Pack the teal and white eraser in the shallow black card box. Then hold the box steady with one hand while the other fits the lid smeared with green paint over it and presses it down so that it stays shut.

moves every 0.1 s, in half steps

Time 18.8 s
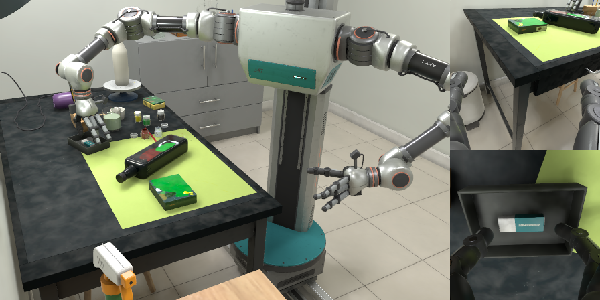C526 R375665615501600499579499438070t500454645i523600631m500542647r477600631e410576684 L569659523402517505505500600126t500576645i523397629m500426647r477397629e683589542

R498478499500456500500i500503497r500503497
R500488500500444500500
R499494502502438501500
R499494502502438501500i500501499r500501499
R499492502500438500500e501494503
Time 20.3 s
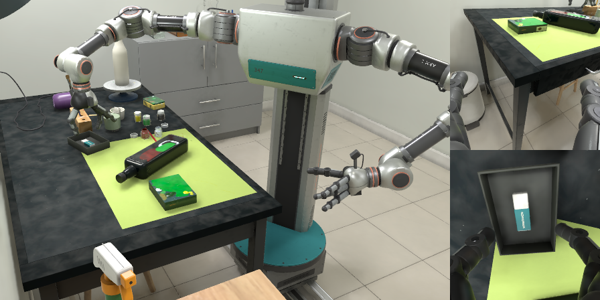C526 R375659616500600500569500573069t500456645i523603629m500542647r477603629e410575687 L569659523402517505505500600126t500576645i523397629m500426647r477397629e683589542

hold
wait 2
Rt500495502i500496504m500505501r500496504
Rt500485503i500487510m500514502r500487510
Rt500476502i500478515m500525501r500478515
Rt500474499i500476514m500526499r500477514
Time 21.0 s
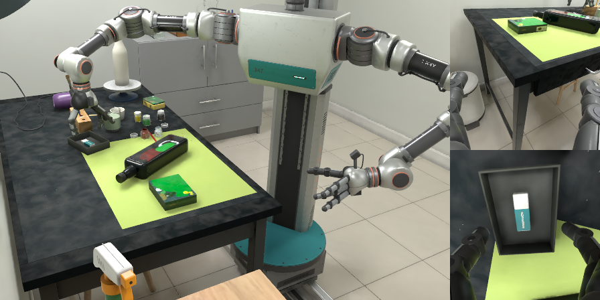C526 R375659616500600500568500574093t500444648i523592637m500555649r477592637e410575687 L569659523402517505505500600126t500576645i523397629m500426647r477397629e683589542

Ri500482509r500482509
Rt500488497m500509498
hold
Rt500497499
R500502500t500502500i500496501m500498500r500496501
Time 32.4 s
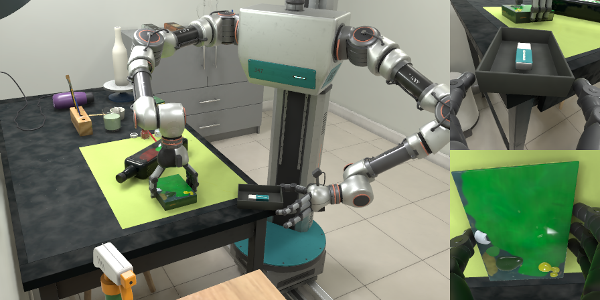C526 R463671531499600500588501547104t500437645i523559647m500559647r477559647e436581604 L544675525402518506506500600114t500567645i523397629m500435646r477397629e663607531

Rt500498500i500496500m500496500r500495500
Ri500496500m500496500
Ri500495500m500496500r500495500
Ri500495500m500496500r500495500
Ri500495500m500496500r500495500
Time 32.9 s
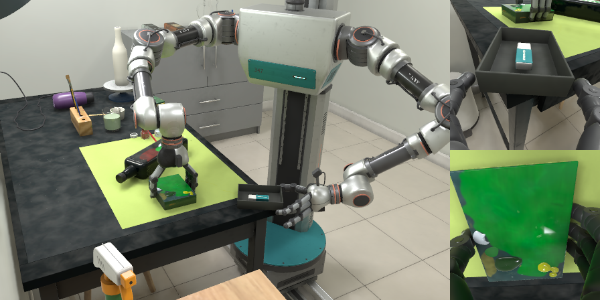C526 R463671531499600500588501547101t500435645i523553647m500554647r477553647e436581604 L544675525402518506506500600114t500567645i523397629m500435646r477397629e663607531

Ri500500499m500496500r500499500
Rt500501500i500501500m500496500r500501500
Rm500496500
Rt500510501i500497501m500499500r500498500
R500498500t500516501i500493500m500496500r500494500 Lt500498499m500504500
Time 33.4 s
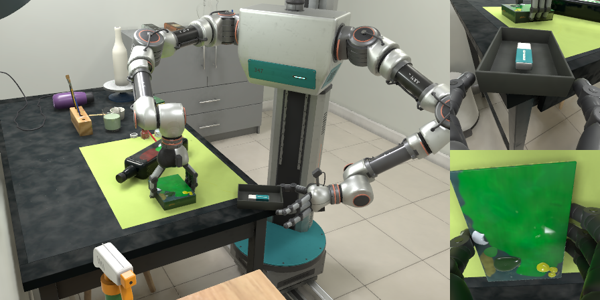C526 R463671531499600500588501547099t500434645i523553646m500551647r477552647e436581604 L544675525402518506506500600114t500567645i523397629m500435646r477397629e663607531

R504482499t500521501i500490500m500492500r500491500 Lt500492499m500509500
R511464499t500520501i500489500m500489500r500489500 Lt500489499m500513500
R519444500i500488500m500487500r500488500 Lt500490500m500513500
R528430499500498500500 Lt500493500m500506500
R547438497500488500500i500488500 Lt500499501m500502501
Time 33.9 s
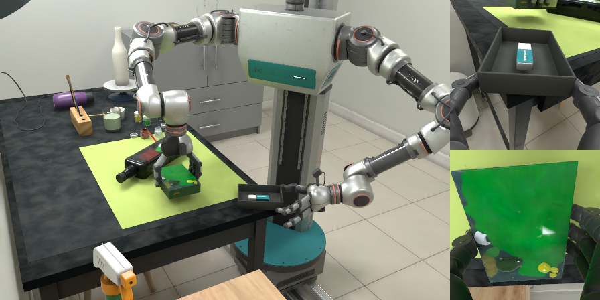C526 R467659531499600499588501548094t500439645i523551646m500551647r477551646e436575604 L544675525402518506506500600093t500557645i523397629m500446646r477397629e663607531

R565458496501476498500 Lt500504501i500502502m500504501r500502502
R577478496503460499500 Li500504504r500504504
R586494495502448501500 Lt500500501i500505504m500506500r500505504
R595500494500444500500 Lt500497500i500505504m500505500r500505504
R599502495500444500500e548498463 Li500502502m500505500r500502502
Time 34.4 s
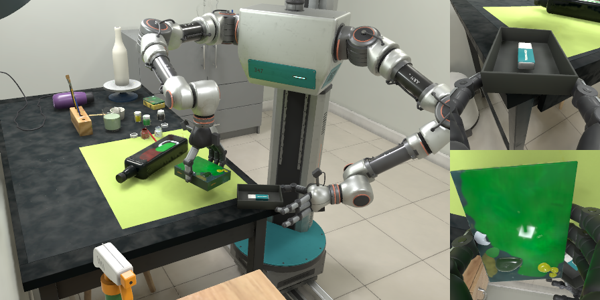C526 R489653530500600500563500578094t500439645i523551646m500551647r477551646e445572596 L544675525402518506506500600094t500561646i523402633m500449647r477402633e663607531

R601502496500446500500e553500463 Li500502502r500502502
R599502495498446499500e554506463
R594502496499446497500e556504466 Li500500499r500500499
R586502495501452498500e554506470
R565502496500464500500
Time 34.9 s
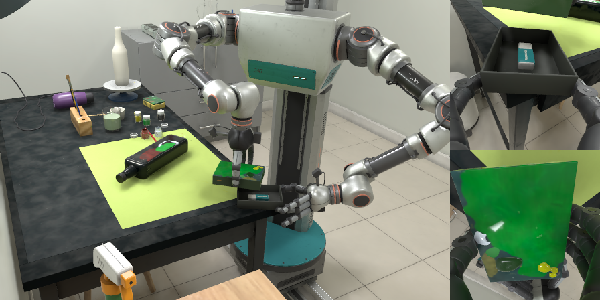C526 R513654529500600500521500598094t500439645i523551646m500551647r477551646e460573587 L544675525402518506506500600093t500560645i523404635m500449647r477404635e664607531

R545506498498476499500
R540512499498488499500
R541518497
R537520498
R530518499
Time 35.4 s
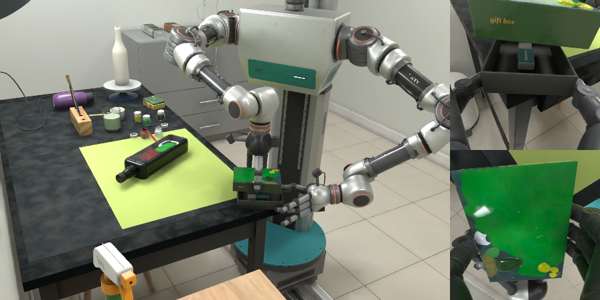C526 R527658528500600499505501600094t500439645i523551646m500551647r477551646e468576583 L544675525402518506506500600093t500560645i523406637m500449647r477406637e663607531

R515510499
R504502499
hold
hold
R502510494508496503500
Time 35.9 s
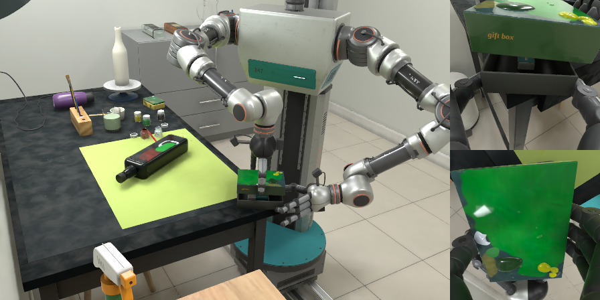C526 R529659528500600500505500600094t500439645i523551646m500551647r477551646e470577582 L544675525402518506506500600093t500560645i523406637m500449647r477406637e663607531

R506518489513492506500
R508518490510494508500
R504512495
R500508500501500503500 L500500500
R499506502
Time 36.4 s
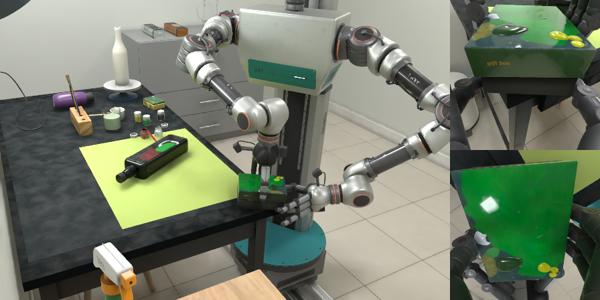C526 R530663527495600506502494600094t500439645i523551646m500551647r477551646e477580580 L544675525402518506506500600093t500560645i523406637m500449647r477406637e663607531

R497504501
R495502503
R494502504498500499500
R496502505
R497502503496500499500
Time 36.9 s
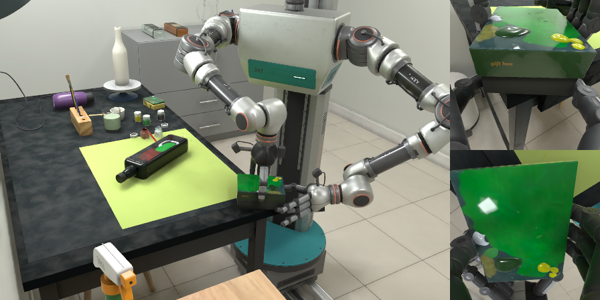C526 R529664527496600505502495600095t500438644i523551646m500551647r477551646e476580581 L544675525402518506506500600093t500560645i523406637m500449647r477406637e663607531

R497504501494500498500
R499506502495500496500
R500506500497500495500
R500508500499500496500
R501508498
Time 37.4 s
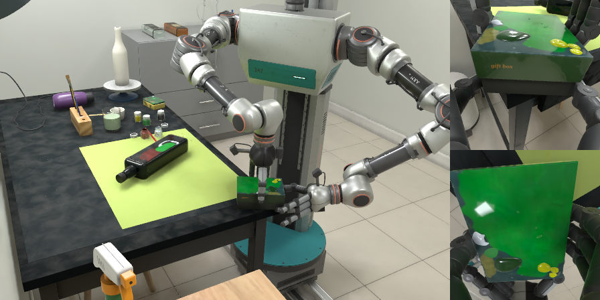C526 R528665528499600502502498600096t500437644i523551646m500551647r477551646e473581582 L544675525402518506506500600093t500560645i523406637m500449647r477406637e663607531

R501510498501500498500
R500510500
R500506500499500497500
hold
R500498500500500500500
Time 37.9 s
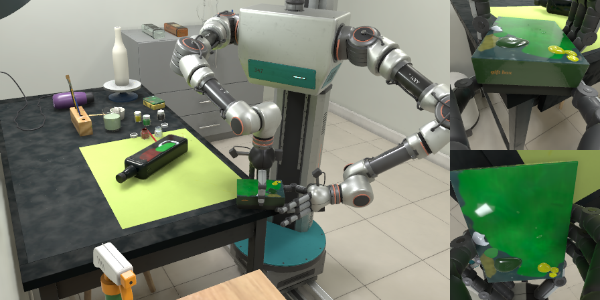C526 R528667527501600502502498600096t500437644i523551646m500551647r477551646e472583582 L544675525402518506506500600093t500560645i523406637m500449647r477406637e663607531

hold
R500500500
R500502500 L500504500
R500504500 L500506500
R500506500 L500510500
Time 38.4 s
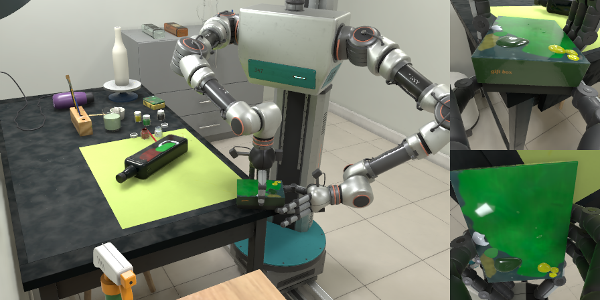C526 R528667527500600502502498600096t500437644i523551646m500551647r477551646e472583582 L544676525402518506506500600093t500560645i523406637m500449647r477406637e663607531

R500508500 L500512500
R500510500 L500510500
R500510500 L500508500
R500510500 L500506500
R500510500 Lt500496500m500504500
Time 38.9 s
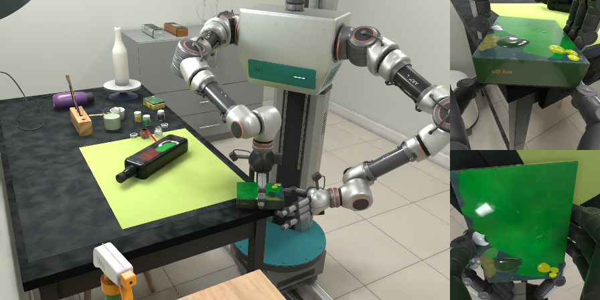C526 R528670527500600502502498600096t500437644i523551646m500551647r477551646e473585582 L544678525402518506506500600089t500559645i523406637m500452647r477406637e662608530

R500510500 Lm500505500
R500510500
R500514500t500521502i500489500m500489500r500490500
R500514500
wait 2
L498498499500500500500
Li500496497m500503500r500496497
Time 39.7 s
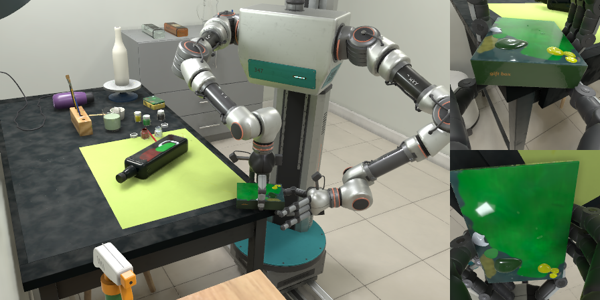C526 R529671527500600502502498600096t500438644i523552646m500551646r477551646e473585582 L544678525402518506506500600086t500557645i523406637m500454647r477406637e662608531

R497502501 Lt500499500i500493494m500499500r500493494
R497492501 Lt500501500m500493500
R500484500 Lt500502500i500493494m500489500r500493494
R502480501 Lt500503500i500493494m500490500r500493494
R500486500 L502500501
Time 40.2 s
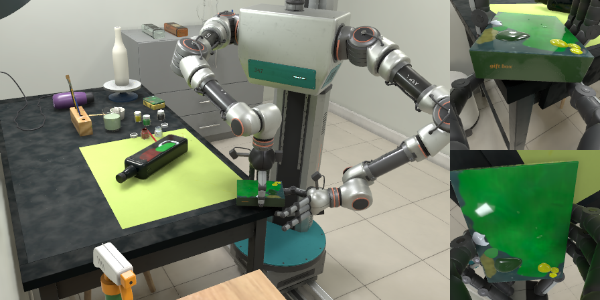C526 R529668527500600502502498600096t500438644i523552646m500551646r477551646e473583582 L544678525402518506506500600097t500559645i523399631m500444647r477399631e662608531

R500494500 Li500497497r500497497
hold
hold
R492482504 L517498499t500502500m500498500
R484460509 L534494499t500507500m500492500
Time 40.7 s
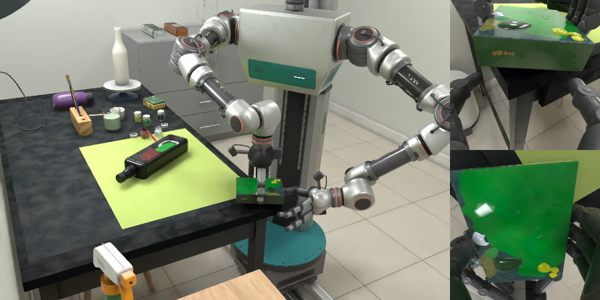C526 R527665528500600502502498600096t500438644i523552646m500551646r477551646e472582582 L546678525402518506506500600101t500560645i523398629m500442647r477398629e663608531

R474438514 L547492499t500510500m500490500
R466424520 L552490501
R448422529503500499500 L555488499e532470513
R430434538503502499500 L556490498e528472511
R414458549502510501500 L545492498m500499500
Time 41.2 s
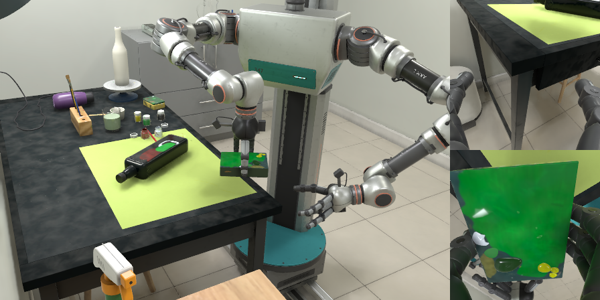C526 R513646536501600502504498600096t500438644i523552646m500551646r477551646e457569589 L561675524402518506506500600119t500569645i523398629m500432647r477398629e672600534

R401482557502516501500 L532494500
R393496561502518501500 L517498499
R390500562502518501500e413486578 L504500499
R390502564502516501500e416486586
R392500565502516501500e424494588
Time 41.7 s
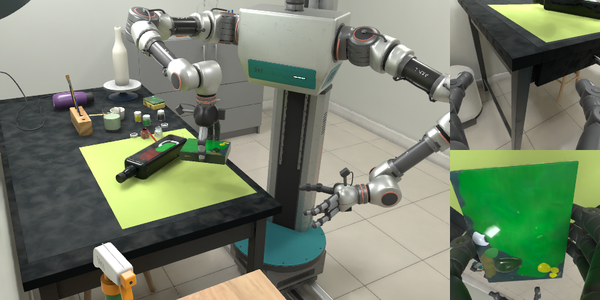C526 R487645551501600501518498598096t500438644i523552646m500551646r477551646e432565609 L564674524402518506506500600121t500570645i523398629m500432647r477398629e674599536

R392500565502516501500e431496593
R392502563502516501500e438496595
R392502563500514500500e445498600
R392502563502514501500
R392500563502516501500
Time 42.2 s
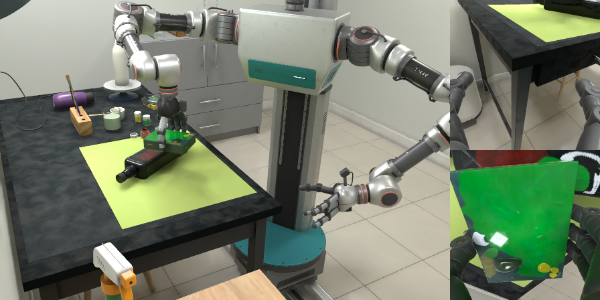C526 R455645570501600501533498594096t500438644i523552646m500551646r477551646e416564636 L564674524402518506506500600121t500570645i523398629m500432647r477398629e674599536

R392500563501516503500
R392500563499516502500
R393500561500516500500e482502597
R393500561502516501500
R393500561501514503500
